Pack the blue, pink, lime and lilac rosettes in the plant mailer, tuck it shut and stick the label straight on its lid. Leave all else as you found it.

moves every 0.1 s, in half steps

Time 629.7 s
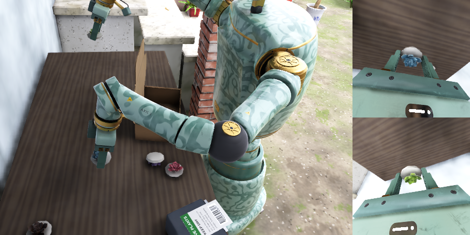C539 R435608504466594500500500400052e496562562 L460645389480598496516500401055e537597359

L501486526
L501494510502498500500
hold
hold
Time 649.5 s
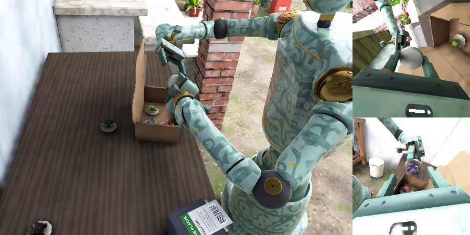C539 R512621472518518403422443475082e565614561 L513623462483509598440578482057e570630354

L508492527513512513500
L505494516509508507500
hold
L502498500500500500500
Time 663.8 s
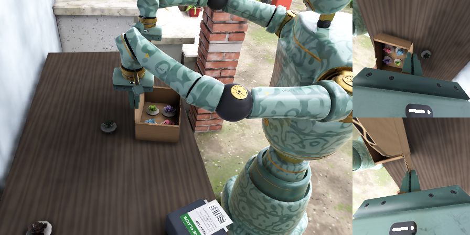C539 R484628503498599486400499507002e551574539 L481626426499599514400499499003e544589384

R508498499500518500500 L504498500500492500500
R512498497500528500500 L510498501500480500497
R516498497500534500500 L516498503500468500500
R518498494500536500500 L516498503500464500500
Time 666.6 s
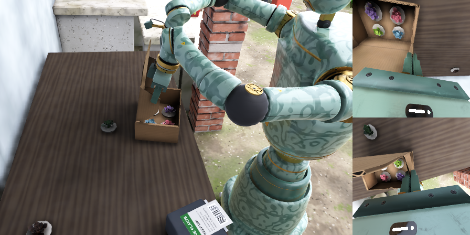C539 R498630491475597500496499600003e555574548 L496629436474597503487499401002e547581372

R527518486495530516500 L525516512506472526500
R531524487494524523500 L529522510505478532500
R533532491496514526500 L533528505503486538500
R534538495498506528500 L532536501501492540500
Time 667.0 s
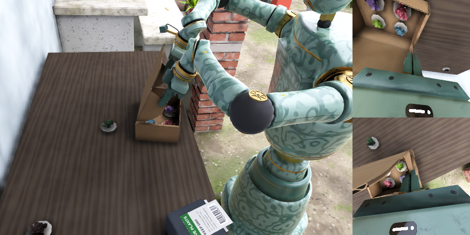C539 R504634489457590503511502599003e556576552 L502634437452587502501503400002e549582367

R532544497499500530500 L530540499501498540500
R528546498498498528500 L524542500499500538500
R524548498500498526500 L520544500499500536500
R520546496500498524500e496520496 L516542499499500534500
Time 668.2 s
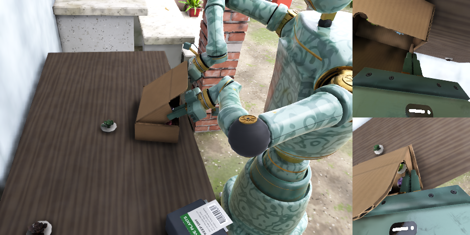C539 R511646488429570503510506599003e556574550 L509645437418558504500507400002e551597364

hold
hold
L500506500497500492500
hold
hold
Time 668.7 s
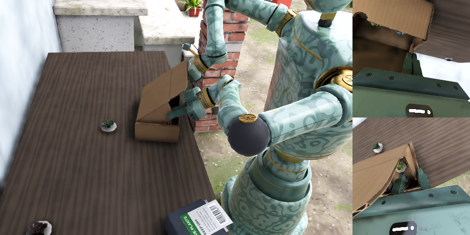C539 R511647488430571502509506599034e556574550 L509645437419558504500506400002e550596365

R504496500
R524486500
R545474504
R553466528500502498500
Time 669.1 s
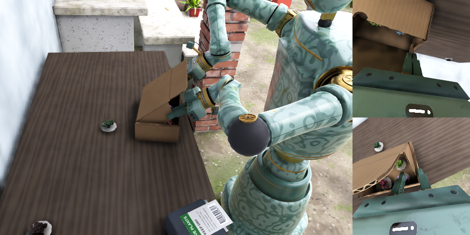C539 R516644488430572502509506599034e557572551 L509645437419558504500506400002e550596365

R549464554497508494500e537468551
R532464563495516488500e544474562
R513464559490522483500e547478558
R498462542488526477500e536482539
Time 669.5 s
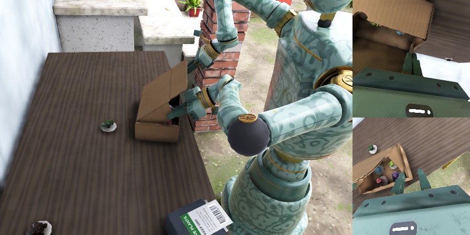C539 R523637499436576505519509598034e565567562 L509645437419559504500506400002e550596364

R492464527488528475500
R487462517488530475500
R487466517488530475500
R487466513488528475500 L502512498498500498500
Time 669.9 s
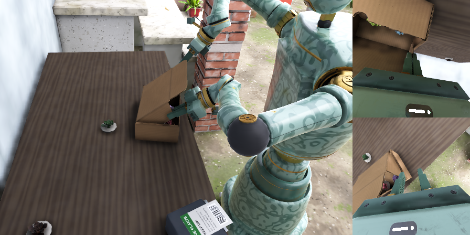C539 R521629504452587510541512590034e568564565 L509645437419559504500506400002e550596364

R491466507488528475540 L502516500498500502500
R495468486488528477540 L502516500500500502500
R499472464488530477540 L502516498500500500500
R503478440488530475540 L502514498498500498500
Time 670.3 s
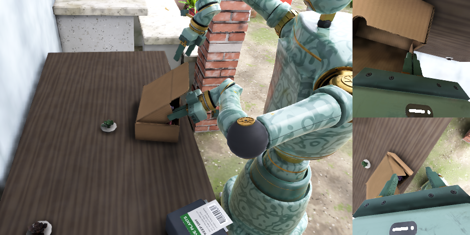C539 R519623502470595509561511579074e566562561 L509646438416554504499507400002e550599365

R507480423486528475536
R509480415486528475500
R508480413488528477500 L500508498
R508482413488528477500
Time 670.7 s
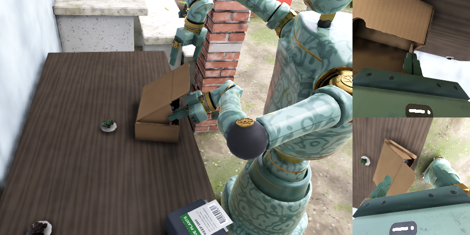C539 R521618485489599505577505563110e558561547 L509647437415553504499506400002e550600365

R508482413486528475500
R506492413486528475500
R505510415488526477500
R500540430490522483500
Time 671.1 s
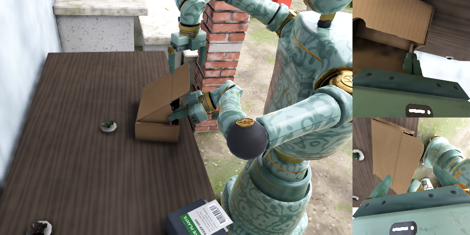C539 R522617466507600496589495546110e552564532 L509647437415553504499506400002e550600365

R493564446491516489500
R493568462493510493500
R494556472496506496500
R497530484
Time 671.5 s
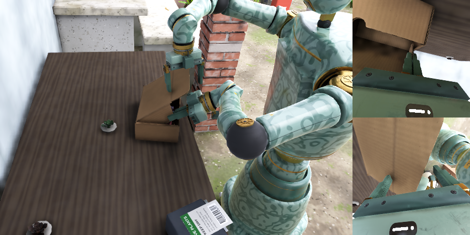C539 R521629457513599491592491538109e549574525 L509647437415553504499506400002e550600365

hold
R500508500
R500508500
hold
hold
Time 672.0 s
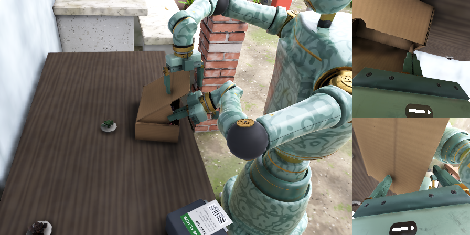C539 R521630457512599490592493537109e549575525 L509647437415553504499506400002e550600365

L500506500499500492533
hold
L498504498
hold
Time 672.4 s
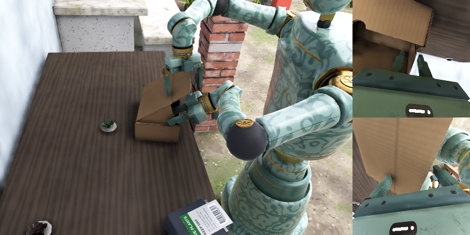C539 R520631456512599490592492538109e549575525 L509648437416555504499506400035e550600365

hold
hold
L512494501
L536482501
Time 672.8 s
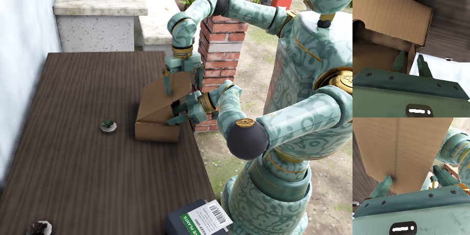C539 R521631456513599490592492538110e549575525 L510647437417555504499506400035e550600365

L555478487502502496500
L559482463505506488500
L535476445510508479500e545460416
L495460440514510473500
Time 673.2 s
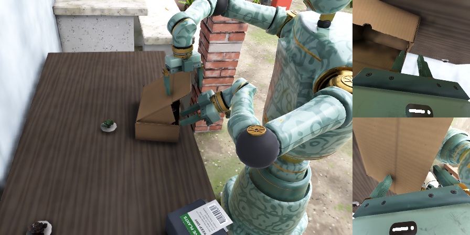C539 R521631457513599491592492538110e549575525 L520643431422562509496510401035e556596355

L461444445516512471500
L444436451515514471500
L435438466515514471500
L426448484517516468500
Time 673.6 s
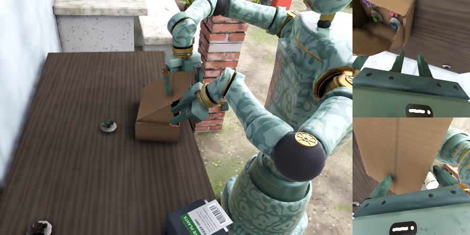C539 R521631457513599491592492538110e549575525 L509631421438575523491522403035e567585340

R504508500 L419466513517516468500
R508522499500500502500 L415486542517514470500
R512534499500500504500 L415508560516514473500
R514540501501500506500 L419524563516514473500
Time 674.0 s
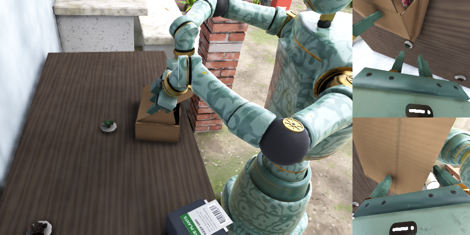C539 R522635456511599491592494538109e548577526 L491627428458582538487537408035e559584349

R516542499501500506500 L427542563516514471540
R516540499501500508500 L437562558516514473540
R514540499501500508500 L447578555514514475540
R512538501501500506500 L456582550512512477520
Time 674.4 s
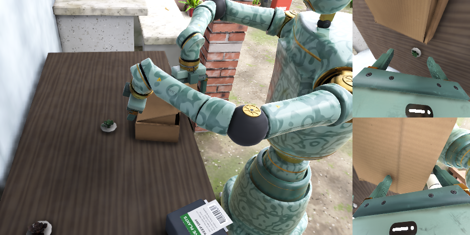C539 R525643456505599491592499538109e548581528 L477637440479583551487550414090e548593370

R510538501501500506500 L470582549510510479500
R508538501501500506500 L486582549507506485500
R506530499500500504500 L502578548501504494500
R504516500500500502500 L510574545
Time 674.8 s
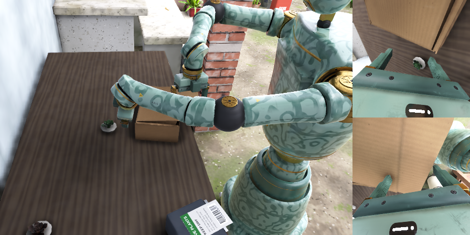C539 R526650456500600491592503538110e548585529 L472653450491582557489556418095e544602390

L516562541
L525542528
L527522514
L518508502
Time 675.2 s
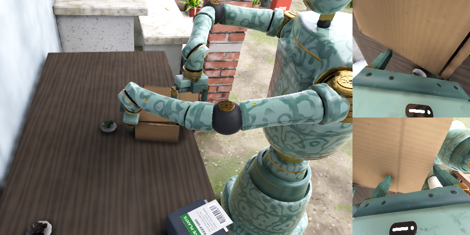C539 R526651456500600491592504538110e548586529 L476662456491582556488555418095e545607391

L508502501
hold
hold
hold
R494502503 L504498500e499492494
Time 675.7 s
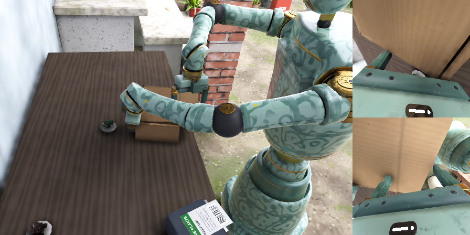C539 R527651456500600491592503538110e548586529 L477663456491582556488555417095e545607390

R486504503 L506498499500498500500
R488506501490498505500
R492508501481498510500
R492512501476498520500
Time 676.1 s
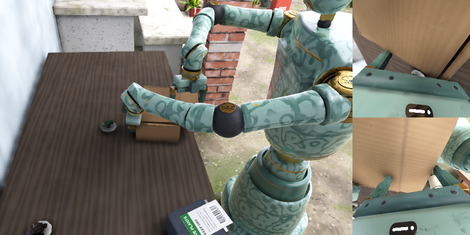C539 R525652456498599485592508539110e548588533 L477662455490582556489555417095e545606389

R492516501474498528500
R494510499470498529500
R492502497470496527500
R492492499472494521500e520524550
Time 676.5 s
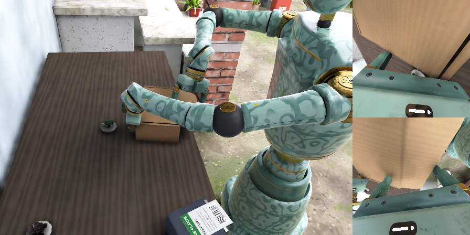C539 R525655456482592466588531536110e552595544 L477662455490582556490555417095e545606389

R490486499475494514500
R486478501479494508500
R482472500482494506500
R474468500488496505500
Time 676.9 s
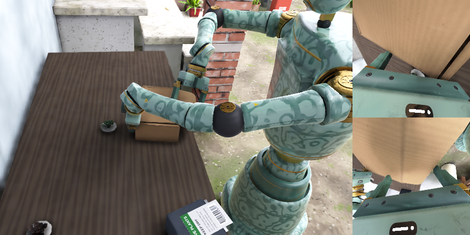C539 R524652457480586453586539534110e555598552 L476662455490582556491555417095e545606389

R468464499492498505500
R460464499494498505500
R464470499498498500500
R464478499504500498500
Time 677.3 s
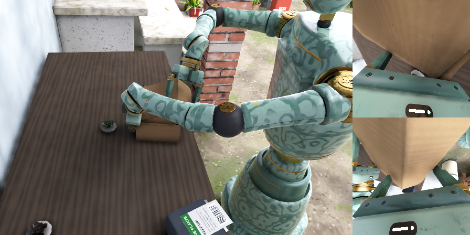C539 R518646457482585450586538533110e555596551 L477662456490582556490555417095e545606389

R464484499510502497500
R464492499518504500500
R466498501525504506500
R470502501529504508500
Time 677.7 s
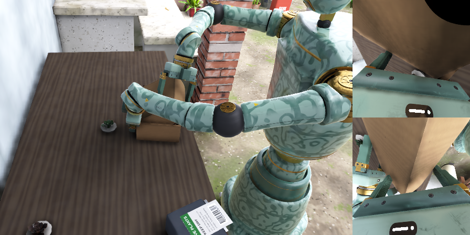C539 R511644457482590461588533535110e551591544 L477662456491582556490555417095e545606389

R472504500529506508500
R474506498529506508500
R476508500528506504500
R482512502528506494500
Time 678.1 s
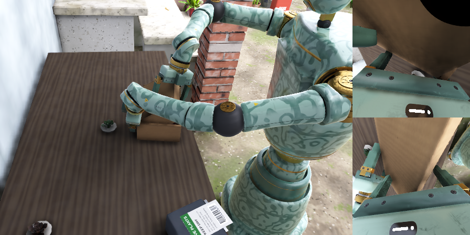C539 R506646457478596481588528539110e549585533 L477662455492582556490555417095e545606390

R490514503525506482500
R496514500522504478500
R500522500520502476500
R510526499516500475500
